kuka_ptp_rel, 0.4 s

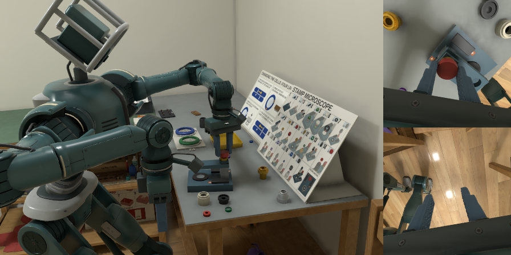R joints 131 76 -122 126 -78 92 29, 342 -321 149, -1 -1 -100, 31 -95 0, 47. L joints 98 39 -94 108 -84 89 -165, 430 135 118, 0 0 -100, -81 -59 0, 33. Torso joints 299. Base. Camera 566 -1007 616, -19 92 -33, 98 19 -5

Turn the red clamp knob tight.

R: PTP_REL {A1 0.18, A2 -0.03, A3 0.13, A4 -0.10, A5 0.23, A6 0.23, A7 -0.04}
L: PTP_REL {A1 1.76, A2 -0.16, A3 -2.02, A4 0.02, A5 0.92, A6 -1.21, A7 28.67}
L: GRIP(47.8)
SET_torso({t1 -1.8})
